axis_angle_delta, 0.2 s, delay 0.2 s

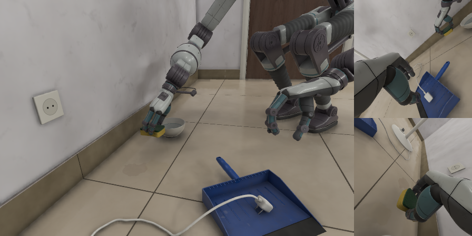R 813 -117 110, 32 -22 -92, 76 64 12, 45, tips 21 23 154, 30 89 155, 6 88 155. L 576 335 215, 41 11 -91, -85 40 -33, 54, tips 21 -21 153, 30 -95 154, 5 -95 155. Camera 1078 702 486, -39 -84 -37, -90 44 -6

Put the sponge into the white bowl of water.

right position: -7.1 -6.0 1.1; rotation: 0.00 0.03 1.00 5.0; gripper: 3.0; thumb: 0.0 0.5 -0.1; index: 0.0 -0.3 0.0; middle: 0.0 -0.2 -0.1
left position: 0.0 0.0 0.0; rotation: 0.89 0.28 0.36 0.1; gripper: 5.5; thumb: 0.0 0.0 0.0; middle: 0.0 0.0 0.0
